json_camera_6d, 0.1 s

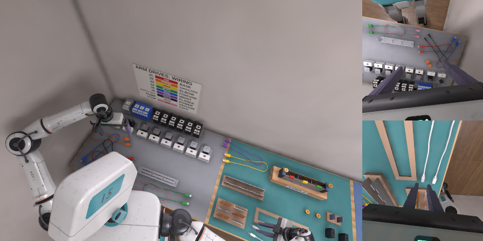R 424 577 1081, -42 27 87, -47 75 -46, 27. L -324 65 1000, -3 51 86, -100 -6 0, 128. Base. Camera 1274, 3 -51 -86
{"right": {"position": [0.424, 0.577, 1.081], "rotation": [0.777, 0.602, 0.186, -0.471, 0.751, -0.462], "gripper": 0.027}, "left": {"position": [-0.324, 0.065, 1.000], "rotation": [-0.049, 0.860, -0.508, -0.998, -0.056, 0.001], "gripper": 0.128}, "base": [0.000, 0.000, 0.000]}

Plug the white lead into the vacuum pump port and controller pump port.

{"right": {"position": [0.424, 0.580, 1.086], "rotation": [0.779, 0.599, 0.184, -0.469, 0.753, -0.462], "gripper": 0.027}, "left": {"position": [-0.324, 0.065, 1.000], "rotation": [-0.049, 0.860, -0.508, -0.998, -0.057, 0.001], "gripper": 0.128}, "base": [0.000, 0.000, 0.000]}
